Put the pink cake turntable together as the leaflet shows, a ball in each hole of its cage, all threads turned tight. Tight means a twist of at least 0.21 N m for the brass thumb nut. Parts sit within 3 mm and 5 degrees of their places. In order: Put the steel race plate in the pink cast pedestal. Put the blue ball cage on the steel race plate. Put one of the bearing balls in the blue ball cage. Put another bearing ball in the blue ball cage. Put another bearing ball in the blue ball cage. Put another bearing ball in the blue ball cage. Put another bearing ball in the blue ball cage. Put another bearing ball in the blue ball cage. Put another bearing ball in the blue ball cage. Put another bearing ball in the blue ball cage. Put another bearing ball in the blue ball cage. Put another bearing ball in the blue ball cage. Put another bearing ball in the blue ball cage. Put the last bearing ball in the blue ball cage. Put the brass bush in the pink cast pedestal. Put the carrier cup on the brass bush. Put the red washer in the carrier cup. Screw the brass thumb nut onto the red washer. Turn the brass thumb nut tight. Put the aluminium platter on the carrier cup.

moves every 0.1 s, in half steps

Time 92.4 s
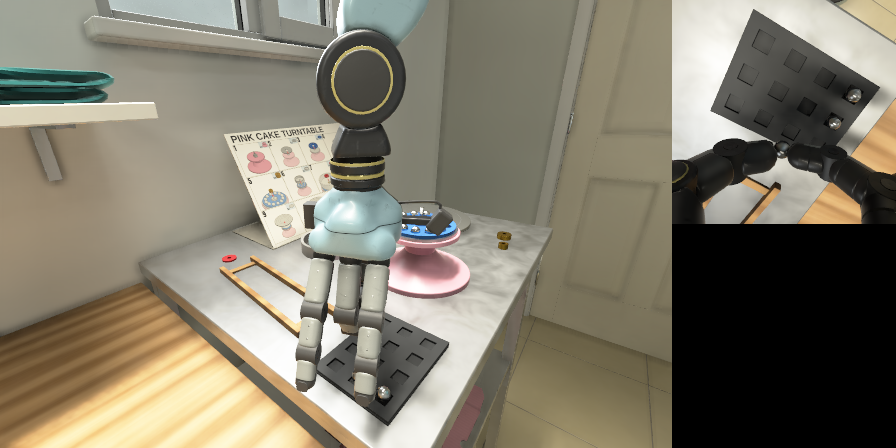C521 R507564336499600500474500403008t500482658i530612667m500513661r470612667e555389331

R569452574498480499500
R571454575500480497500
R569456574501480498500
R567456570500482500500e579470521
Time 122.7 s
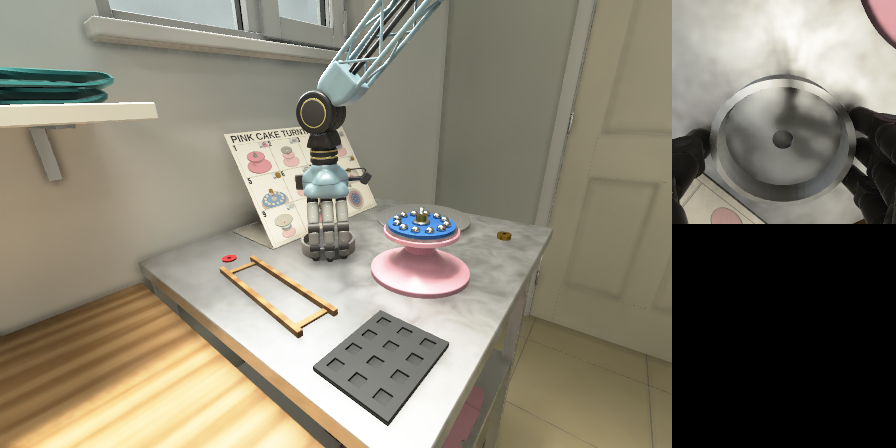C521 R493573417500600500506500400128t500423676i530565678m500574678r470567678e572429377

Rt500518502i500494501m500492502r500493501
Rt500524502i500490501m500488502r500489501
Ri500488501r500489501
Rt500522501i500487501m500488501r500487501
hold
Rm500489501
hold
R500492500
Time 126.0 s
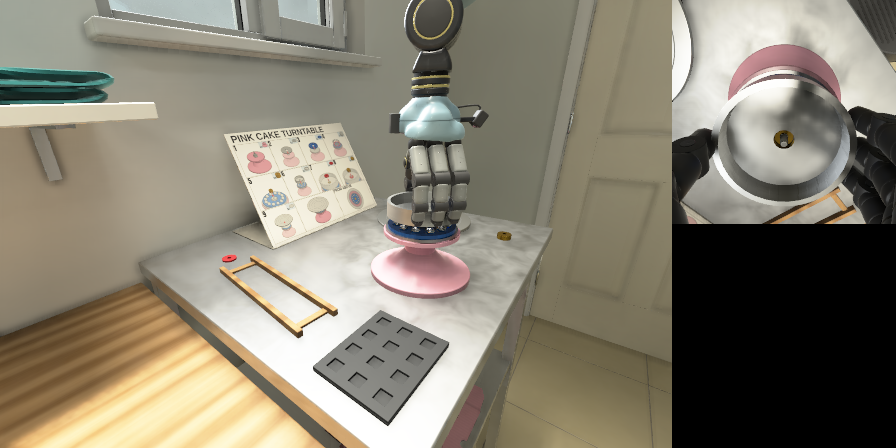C521 R538543386500600500506500400121t500427676i530565678m500572679r470566678e603382356

R500510500
R500506500
hold
hold
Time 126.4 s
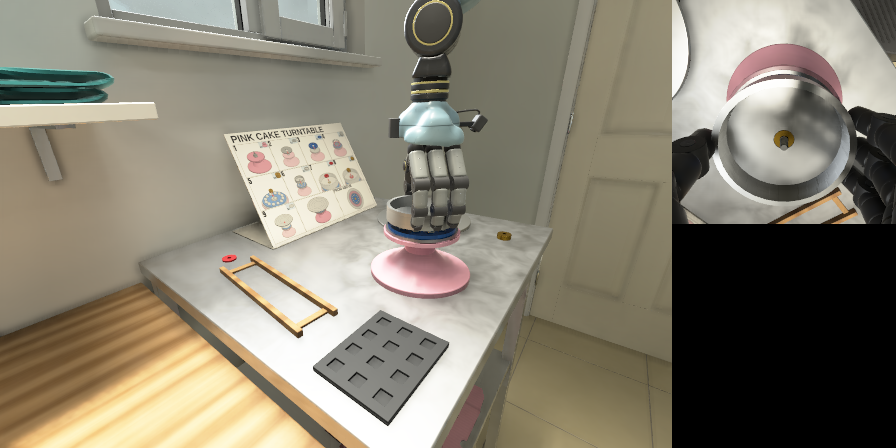C521 R538545386500600500506500400121t500427676i530565678m500572679r470566678e602383357

hold
hold
R501500498t500520501i500492500r500494501
Rt500513503i500500501m500494502r500500501
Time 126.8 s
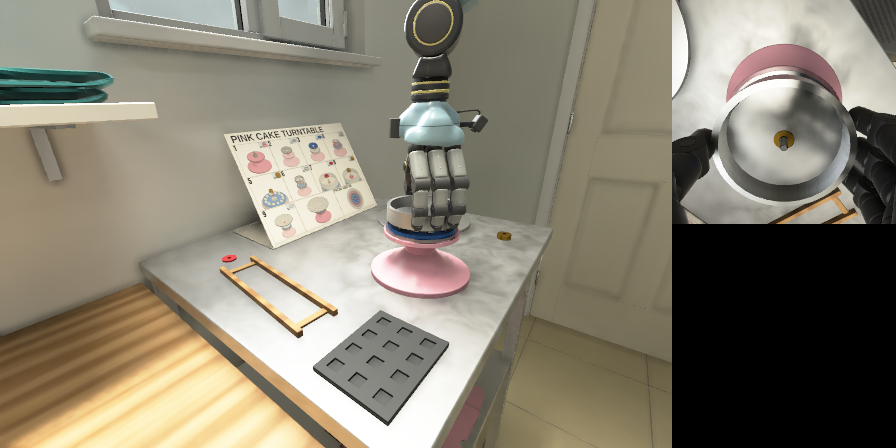C521 R538545386499600500506500400121t500427676i530565678m500572679r470566679e602383357

Rt500498503i500520499m500503502r500520499
Rt500484501i500548487m500508502r500538492
Rt500479498i500548483m500511500r500543486
R500500500t500485498i500536481m500512498r500533484
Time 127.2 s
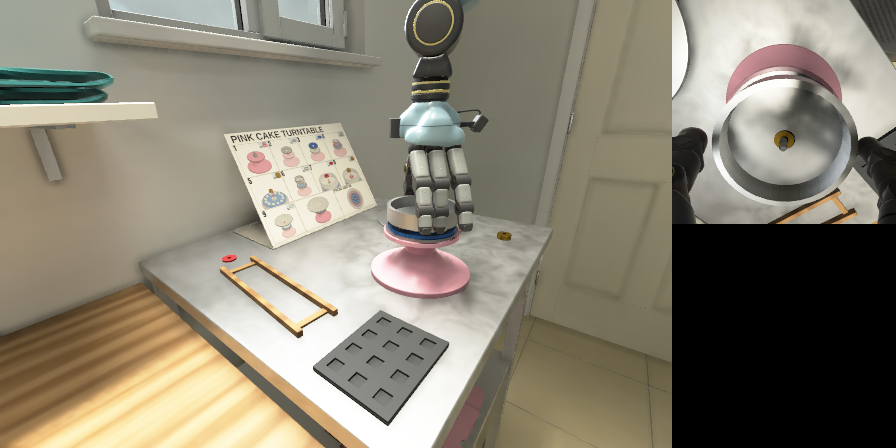C521 R538545386499600500506500400147t500412677i530612666m500583680r470607670e602383357

Ri500517488m500510498r500518489
Rt500498500i500509493r500512491
Rt500498499r500508493
R500494500t500501500m500498500
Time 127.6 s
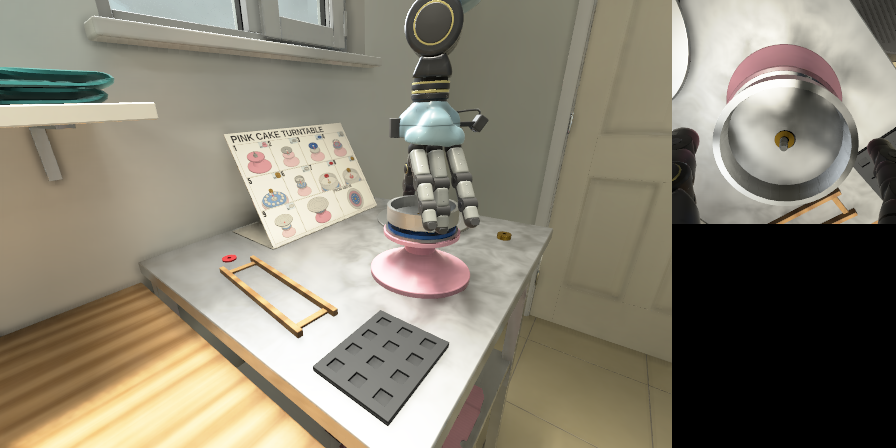C521 R538544386499600500506500400152t500408676i530625657m500591678r470623658e602382357

R500474500t500505500m500493500
R496458499t500508500m500491500
R474464498500508500500t500510499m500490499
R453480500498516499500t500510499m500490499
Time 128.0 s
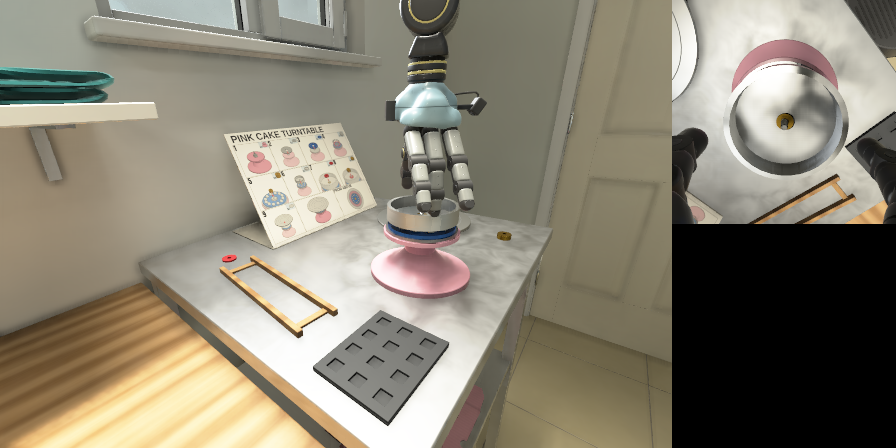C521 R535537386499600500502500400137t500418676i530625657m500579678r470624657e603379354

R436500499498522499500t500509500m500490500
R432514501500524500500t500507500m500490500
R430520500500524500500t500506500m500489500
R430522500500524500500t500506499m500489500
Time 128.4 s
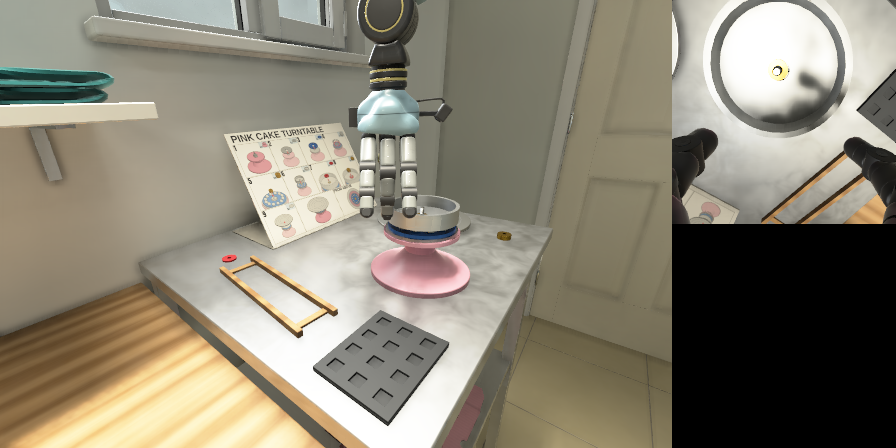C521 R522540386500600499486499401118t500426676i530625657m500567678r470624657e593384355

R430522500500524500500t500507499m500489500
R430522500502524501500t500508499m500489500
R430522500502524501500t500508500m500489500
R430522500500524503500t500509500m500488499
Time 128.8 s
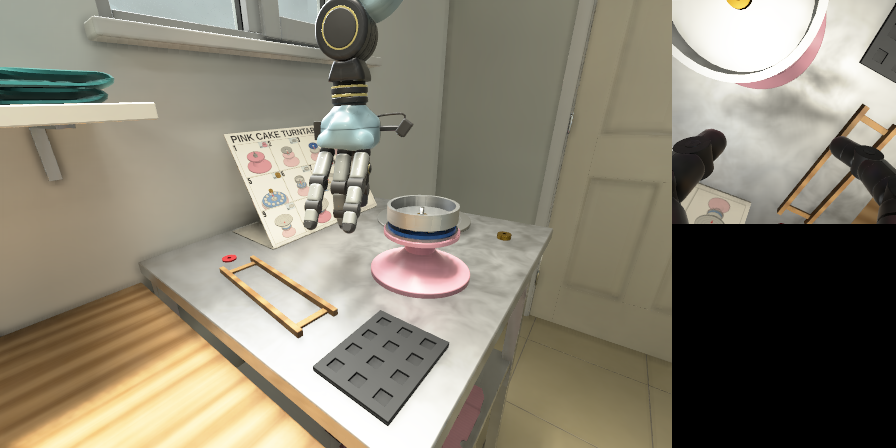C521 R504545386500600499466499406094t500435676i530625657m500552678r470624657e580391356

R433524500500524503500t500509500m500488494
R432522501502524501500t500510500m500488489
R432522501500524500500t500510500m500489485
R432524501500524500500t500509500m500490488
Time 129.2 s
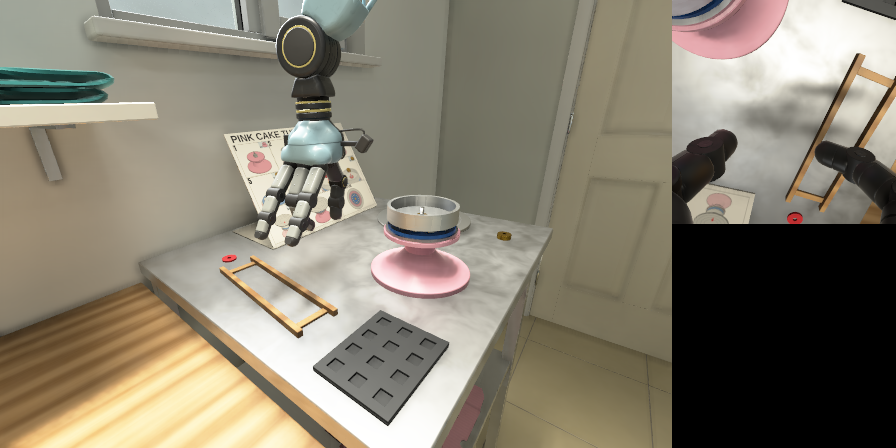C521 R489551387500600499448499414067t500445676i530625657m500536664r470624657e568400356

R432524504502524501500t500509497m500491493
R431522506502522501500t500510492m500497498
R431522506500524503500t500511487m500497499
R432524511500524503500t500511485m500497500
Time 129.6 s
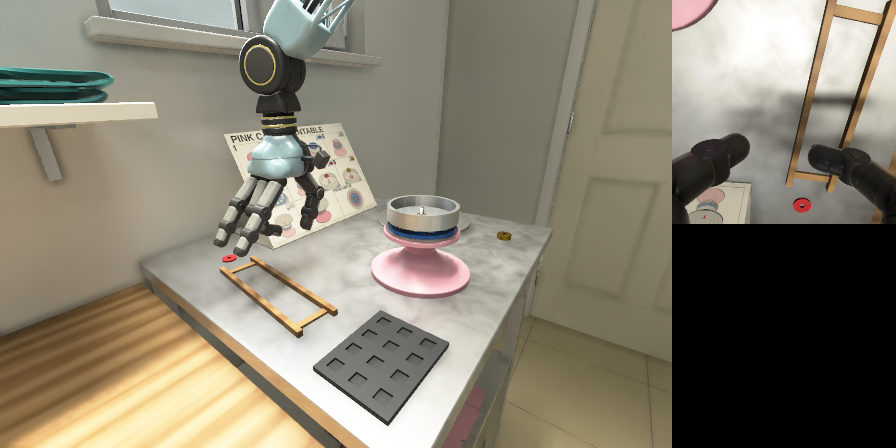C521 R476555388500600499435499424050t500457669i530625657m500530660r470624657e557409355

R432522514502524501500t500510489
R432522514502524501500t500509494
R434524518502524501500t500500503m500497499r500500501
R438524523500524503500t500500503i500497503m500491496r500497503
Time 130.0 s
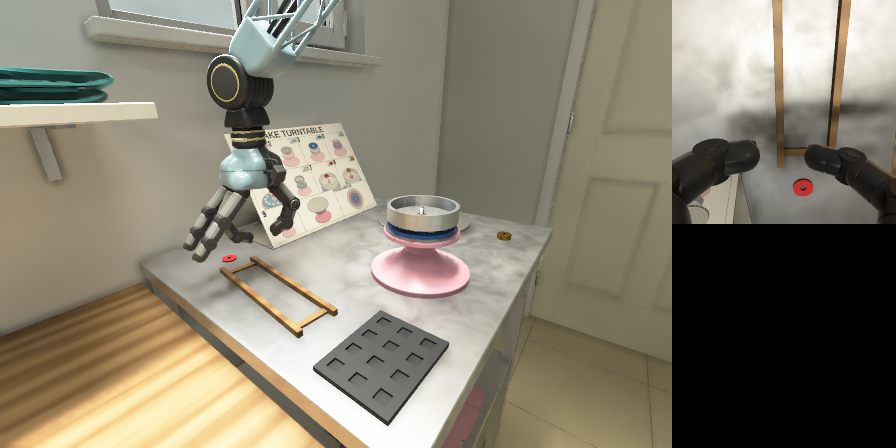C521 R459561392500600499421499439036t500467659i530625657m500527660r470625657e546422353

R438522529500524503500t500497500i500499500m500501500r500500501
R440522533502524501500t500501498i500500499m500503501
R441522536502522501500t500502498i500502498
R443522540500520503500t500504499m500499500
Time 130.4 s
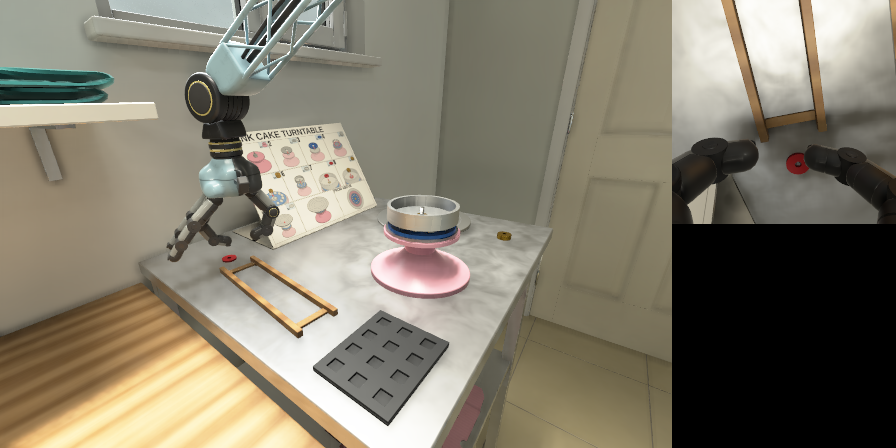C521 R446566400499600499411499454037t500467658i530625657m500527660r470625657e537438353

R447520541500520503500m500501500
R453520540502520501500
R463516530502516501500
R475510516502510501500t500501500
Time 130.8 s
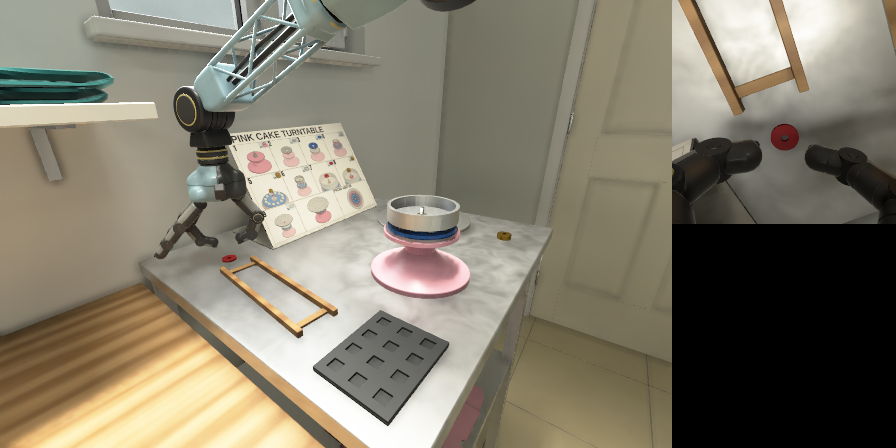C521 R437570407499600499406499467035t500469658i530625656m500528660r470625657e531459352

R488504509
hold
hold
hold
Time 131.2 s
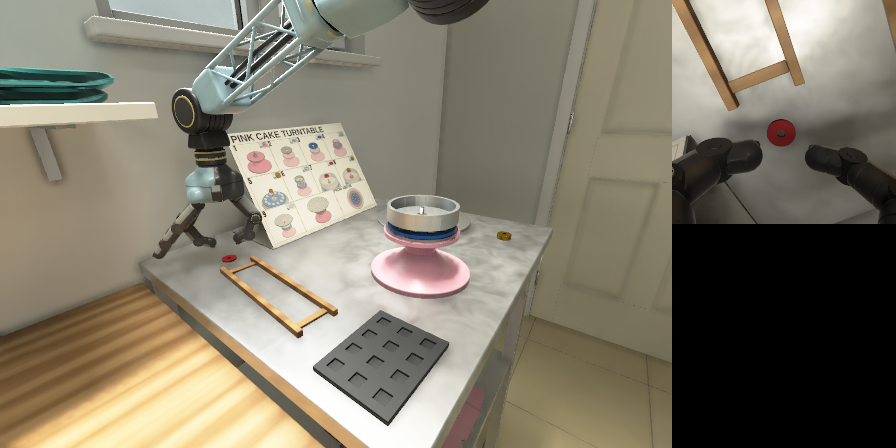C521 R436570408499600500405499468035t500470658i530625656m500528660r470625657e530462351

R503512500506500502500
R503526500509500504500
R501532498508500503500
R500530500
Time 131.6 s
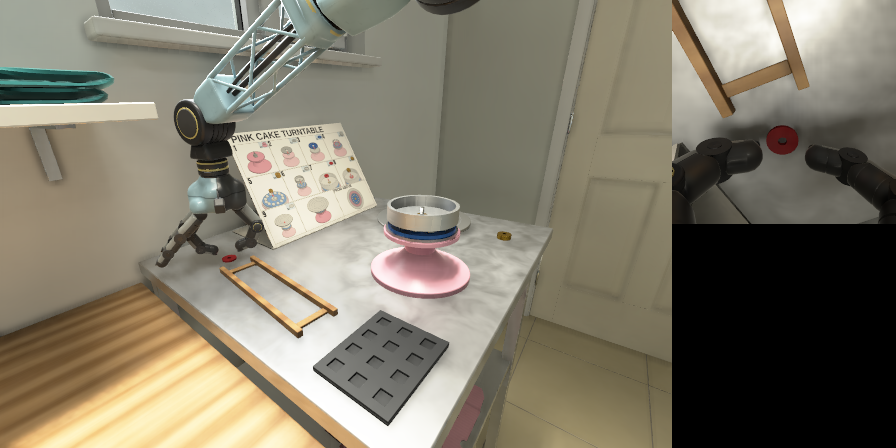C521 R436576408497600504405498468035t500470658i530625656m500528660r470625657e530460351

R501528498
R501518498
R500508500
hold
